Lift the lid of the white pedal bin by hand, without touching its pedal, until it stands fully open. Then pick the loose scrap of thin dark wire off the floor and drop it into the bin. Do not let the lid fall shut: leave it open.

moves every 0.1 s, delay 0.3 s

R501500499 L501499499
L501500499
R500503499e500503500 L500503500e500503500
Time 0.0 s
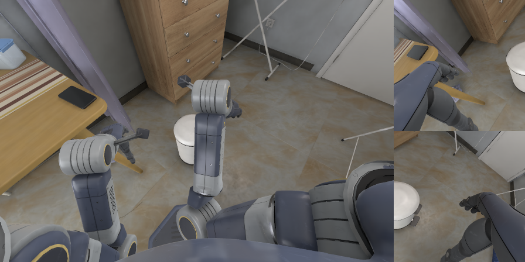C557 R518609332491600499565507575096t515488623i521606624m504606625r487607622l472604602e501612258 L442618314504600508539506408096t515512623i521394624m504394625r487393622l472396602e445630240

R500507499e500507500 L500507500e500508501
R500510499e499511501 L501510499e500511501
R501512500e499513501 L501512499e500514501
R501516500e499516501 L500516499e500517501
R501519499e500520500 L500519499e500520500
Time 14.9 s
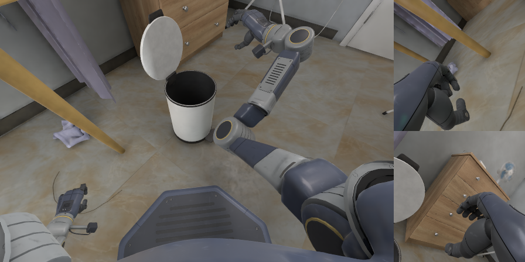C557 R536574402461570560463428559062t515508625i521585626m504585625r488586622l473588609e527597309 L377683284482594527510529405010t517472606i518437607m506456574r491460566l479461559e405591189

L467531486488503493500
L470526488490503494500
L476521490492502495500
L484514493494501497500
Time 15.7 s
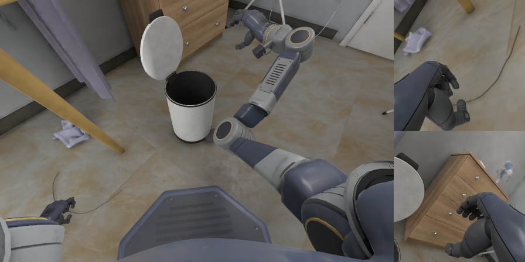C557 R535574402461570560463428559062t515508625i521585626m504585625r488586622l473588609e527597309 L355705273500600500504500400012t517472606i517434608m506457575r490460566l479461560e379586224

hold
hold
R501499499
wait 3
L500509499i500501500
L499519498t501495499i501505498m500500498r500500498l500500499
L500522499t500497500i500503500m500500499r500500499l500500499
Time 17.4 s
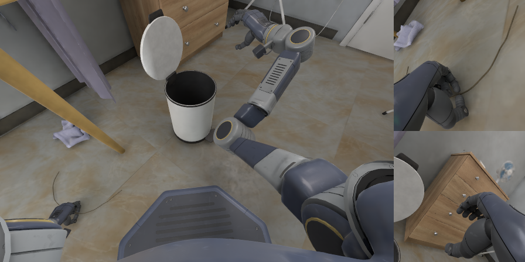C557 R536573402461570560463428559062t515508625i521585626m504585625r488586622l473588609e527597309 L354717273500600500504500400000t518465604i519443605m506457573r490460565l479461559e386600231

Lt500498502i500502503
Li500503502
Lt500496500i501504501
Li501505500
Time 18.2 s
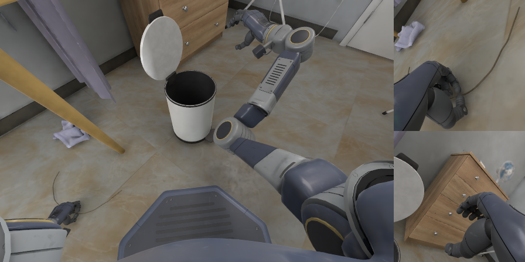C557 R535573402461570560463428559062t515508625i521585626m504585625r488586622l473588609e526597309 L354716274500600501505501400000t518462606i519444608m506457574r490460566l478461560e385599231

L501503497t500496500
Lt500496500i501505500
Lt500496500
Lt500496500i500501500
Lt500495500
Lt500498499i500502499
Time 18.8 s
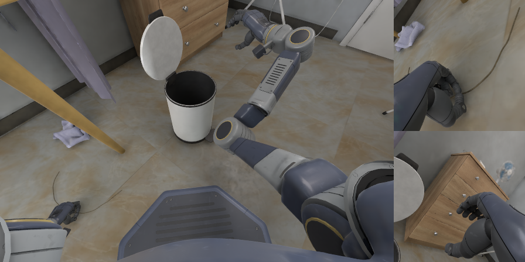C557 R535573402461570560463428559062t515508625i521585626m504585625r488586622l473588609e526597309 L354716274500600501505501400000t518458607i519446608m506457574r490460566l478461560e385599231

Lt501495496i501507497m500500498r500500498l501500498
Lt501492493i502511494m500500497r500500497
Lt502490493i503512494l501500497
Lm500500497r500500497l501500497
Lm500500497r500500497
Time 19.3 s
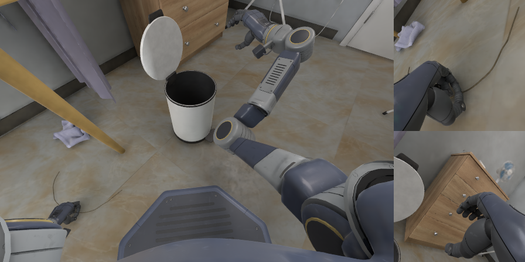C557 R535573402461570560463428559062t515508625i521585626m504585625r488586622l473588609e526597309 L354716273500600501505501400000t518456606i519445607m506457572r490460564l479461558e385599231

Lm500500497l501500498
Lm500500497r500500497l500500498
Lm500500497l500500498
Lm500500497r500499497l500500498
Lm500500497l500499498
L500498498m500500497r500499498
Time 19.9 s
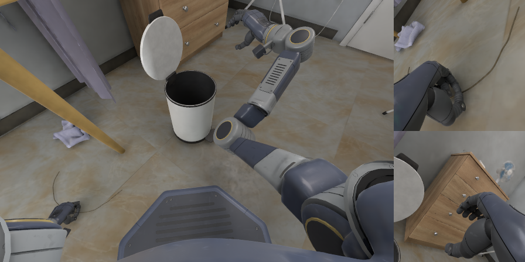C557 R535573402461570560463428559062t515508625i521585626m504585625r488586622l473588609e526597309 L354716274500600501505501400000t518456606i519445607m507456568r490460560l479461554e385599231

L500493498
L500485499m500499498r499499499l500499499
L500478500
L500472499l500499499
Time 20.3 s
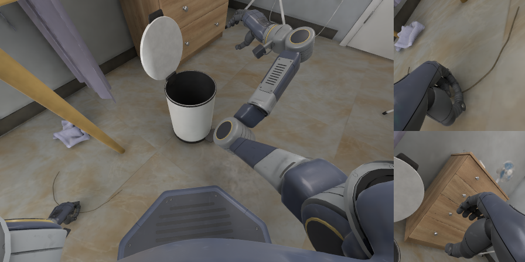C557 R535573402461570560463428559062t515508625i521585626m504585625r488586622l473588609e527597309 L354716273500600500504500400000t518457607i519446608m507456564r490459557l479460552e385597230

L501469499r500499499l500499499
L501472500e492475485
L501477500r500498499e498484483
L500480500e506494476
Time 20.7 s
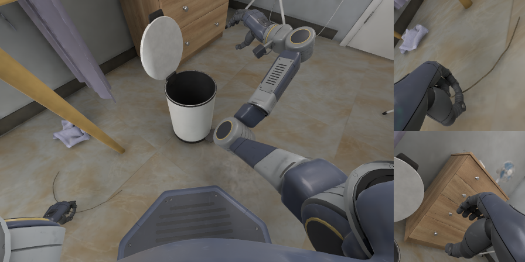C557 R536573402461570560463428559062t515508625i521585626m504585625r488586622l473588609e527597309 L354706273500600500504500400000t518457607i519446608m507455563r490459557l478459551e379585223

L499487500e507500482
hold
hold
hold
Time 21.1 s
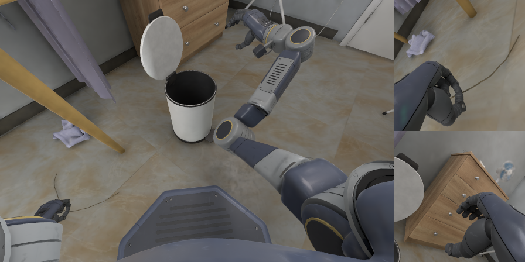C557 R536573402461570560463428559062t515508625i521585626m504585625r488586622l473588609e527597309 L355696273500600500505500400000t518457607i519446608m507455563r490457556l478458551e380581214

hold
Le504505495
Le508509491
Le510511490
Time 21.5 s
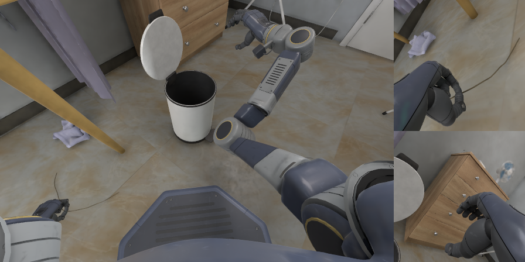C557 R536573402461570560463428559062t515508625i521585626m504585625r488586622l473588609e527597309 L355696273500600500504500400000t518457607i519446608m507455563r490457556l478458551e380581214

Le510511490
Le511512491
Le512513491
L500499500e512513492
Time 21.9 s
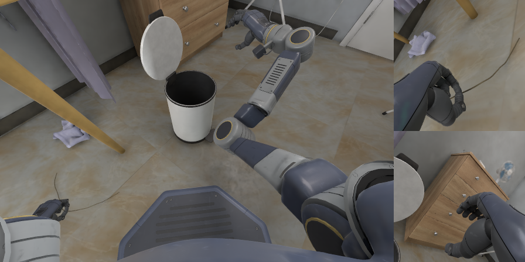C557 R536573402461570560463428559062t515508625i521585626m504585625r488586622l473588609e527597309 L354696273500600500504500400000t518457607i519446608m507455563r490457556l478458551e384585210

Le512514493
Le514515494
Le515515495
Le515516497
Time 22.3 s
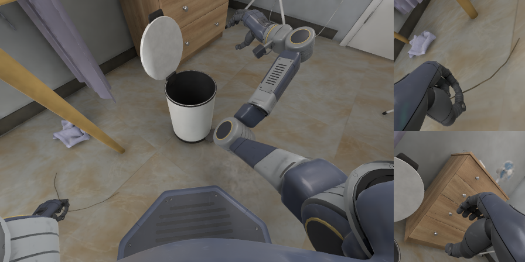C557 R536573402461570560463428559062t515508625i521585626m504585625r488586622l473588609e527597309 L355696273500600500504500400000t518457607i519446608m507455563r490457556l478458551e390591206

Le516517498
Le517518499
Le517519501
Le518519503
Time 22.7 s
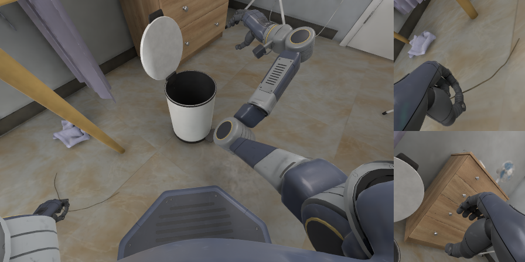C557 R536573402461570560463428559062t515508625i521585626m504585625r488586622l473588609e527597309 L355696273500600500504500400000t518457607i519446608m507455563r490457556l478458551e397599204

Le518519505
Le518518507
Le517518509
Le517518512
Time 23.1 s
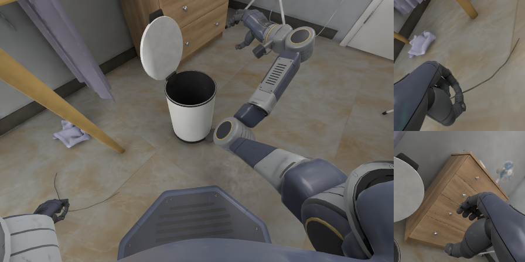C557 R536573402461570560463428559062t515508625i521585626m504585625r488586622l473588609e527597309 L355696273500600500504500400000t518457607i519446608m507455563r490457556l478458551e405607205

Le517517514
Le515516515
Le514515516
L505492504502501501500e516513511
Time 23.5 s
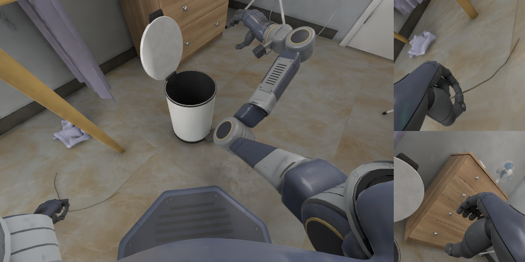C557 R536573402461570560463428559062t515508625i521585626m504585625r488586622l473588609e527597309 L354696273500600500505500400000t518457607i519446608m507455563r490457556l478458551e412615210

L511482511507503502500e519510503
L517473517511505503500e523509500
L521468521513507504500e526509502
L523465523514507504500
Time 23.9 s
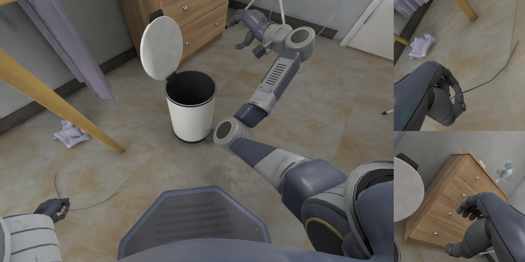C557 R535573402461570560463428559062t515508625i521585626m504585625r488586622l473588609e527597309 L357692275499600505502505400000t518457607i519446608m507455563r490457556l478458551e420620214

L525464524515507504500
L525463525516507504500
L525463525516508504500e523508515
L525464524515508503500e522508519
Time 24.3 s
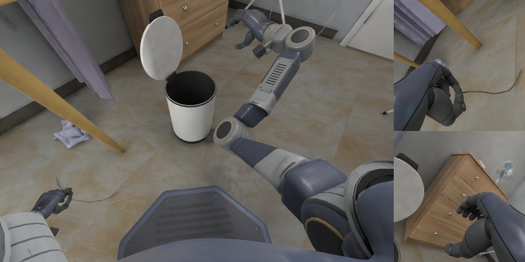C557 R536573402461570560463428559062t515508625i521585626m504585625r488586622l473588609e527597309 L367677286494596526491526404000t518457607i519446608m507455563r490457556l478458551e432624216

L525464524515507503500e520507520
L525464524514507503500e519505522
L525464524513508503500e516504523
L525464525512508503500e512503517
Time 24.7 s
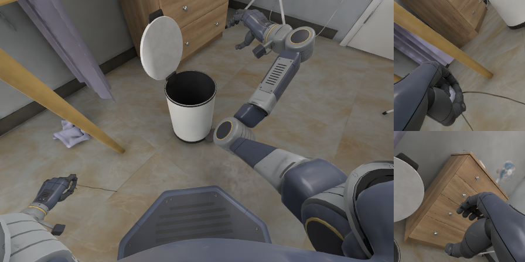C557 R535573402461570560463428559062t515508625i521585626m504585625r488586622l473588609e527597309 L378661297493587549479546414000t518457607i519446608m507455563r490457556l478458551e443628224

L525464524511507502500e508501503
L525463523509506501500
L526463523507506500500
L526463524506506499500
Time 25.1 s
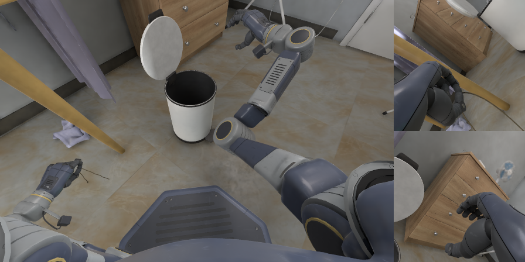C557 R535573402461570560463428559062t515508625i521585626m504585625r488586622l473588609e526597309 L389644309496576564467560427000t518457607i519446608m507455563r490457556l478458551e449629230

L526463524504506499500
L526463524503506499500
L525463524502506499500
L525462523501506499500
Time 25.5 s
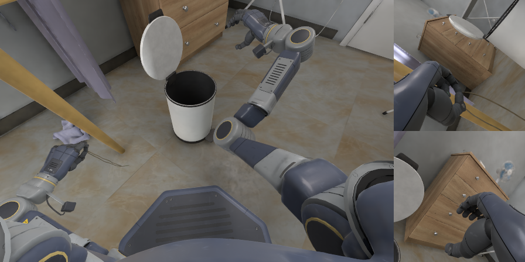C557 R535573402461570560463428559062t515508625i521585626m504585625r488586622l473588609e526597309 L401628320502571571462566435000t518457607i519446608m507455563r490457556l478458551e449629231

L526462523501505498500
L526462523501505498500i502511493
L526462523501506499500
L526462524501506499500
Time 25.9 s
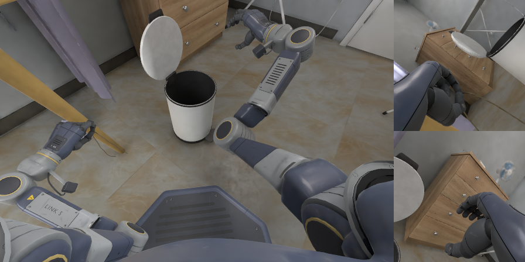C557 R535573402461570560463428559062t515508625i521585626m504585625r488586622l473588609e526597309 L412611330510569571457568440000t518457607i519446608m507455563r490457556l478458551e452629249

L526463523501505498500
L526462523501505498500e505484539
L526462523501506499500e505481540
L526462523500506499500e504479536
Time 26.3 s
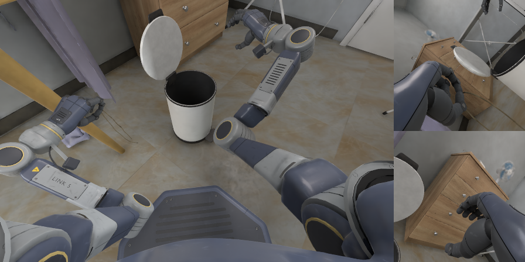C557 R535573402461570560463428559062t515508625i521585626m504585625r488586622l473588609e526597309 L424595341517568571454569444000t519457607i521446608m507455563r490457556l478458551e453625267

L526462523500506498500e504478533
L526462524501506498500e505478531
L526463524501505498500e506477529
L526462523501505499500e504477525
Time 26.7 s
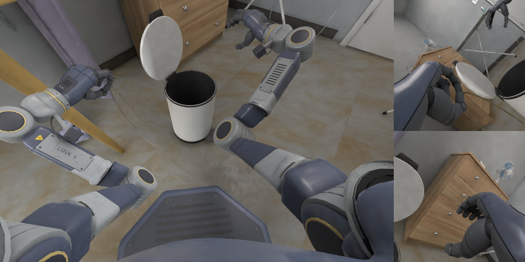C557 R535574402461570560463428559062t515508625i521585626m504585625r488586622l473588609e526597309 L436578351525568569451570449000t519457607i521446608m507455563r490457556l478458551e456616284

L527462523502505499500e497480521
L527464523502505499500e498481518
L528465524502504499500
L531467525503503500500
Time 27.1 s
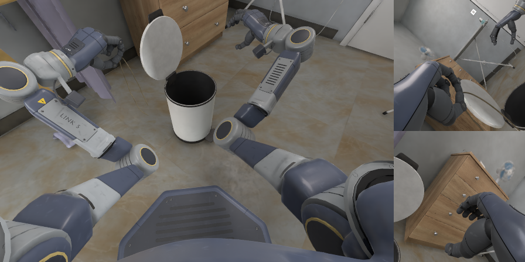C557 R535573402461570560463428559062t515508625i521585626m504585625r488586622l473588609e526597309 L448561362532567567448572454000t519457607i521446608m507455563r490457556l478458551e456605295

L534472526503502501500
L536477526505499503500
L539483526507497505500e519491501
L542489527508495506500
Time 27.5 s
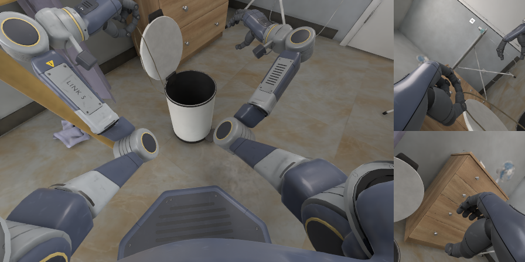C557 R535573402461570560463428559062t515508625i521585626m504585625r488586622l473588609e526597309 L462548373535565567445573458000t519457607i521446608m507455563r490457556l478458551e459596302

L544494527508493507500
L541499525508492507500
L537502522509493507500
L531503518508494506500e497508496
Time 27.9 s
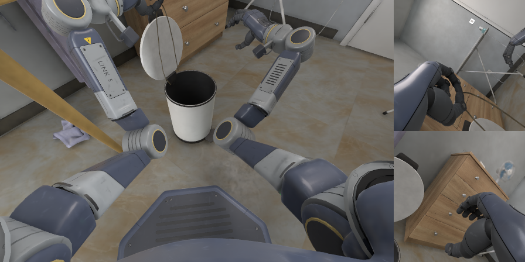C557 R535573402461570560463428559062t515508625i521585626m504585625r488586622l473588609e526597309 L480542385525561576442572462000t519457607i521446608m507455563r490457556l478458551e467593302

L525501514506494505500e472508504
L514502509504496503500e468505507
L505503503e484503503
Le496501500
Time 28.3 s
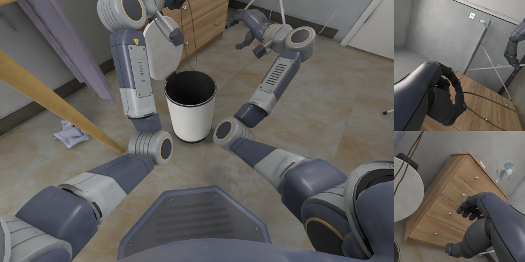C557 R535573402461570560463428559062t515508625i521585626m504585625r488586622l473588609e526597309 L494542394511554584438570463000t519457607i521446608m507455563r490457556l478458551e465595301

hold
hold
hold
hold
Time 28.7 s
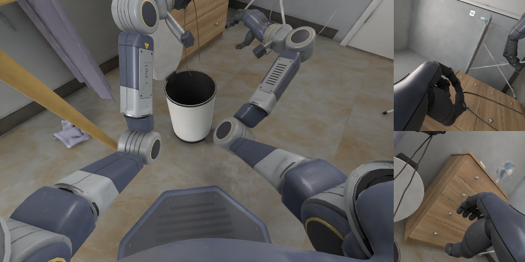C557 R535574402461570560463428559062t515508625i521585626m504585625r488586622l473588609e526597308 L496543395510553584438570464000t519457607i521446608m507455563r490457556l478458551e461596302

hold
hold
hold
hold
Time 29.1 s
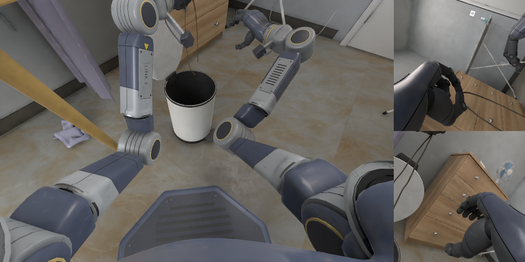C557 R535574402461570560463428559062t515508625i521585626m504585625r488586622l473588609e526597308 L496543395510553584438570464000t519457607i521446608m507455563r490457556l478458551e461596301

hold
hold
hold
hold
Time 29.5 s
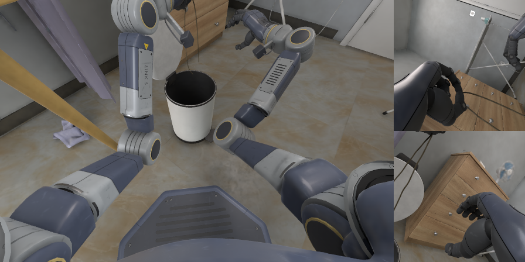C557 R535574402461570560463428559062t515508625i521585626m504585625r488586622l473588609e526597308 L496543395510553584438570464000t519457607i521446608m507455563r490457556l478458551e461596301

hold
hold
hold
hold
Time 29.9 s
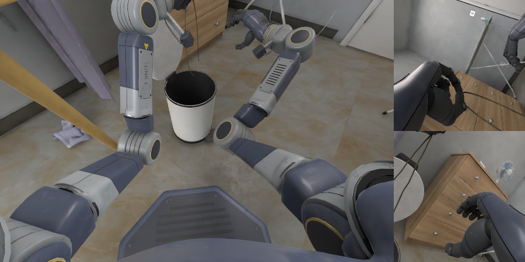C557 R535574402461570560463428559062t515508625i521585626m504585625r488586622l473588609e526597308 L496543395510553584438570464000t519457607i521446608m507455563r490457556l478458551e461596301

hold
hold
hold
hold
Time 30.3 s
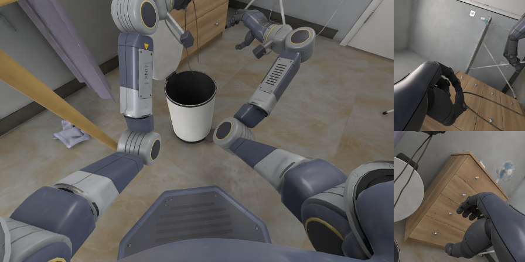C557 R535574402461570560463428559062t515508625i521585626m504585625r488586622l473588609e526597308 L496543395510553584438570464000t519457607i521446608m507455563r490457556l478458551e461596301

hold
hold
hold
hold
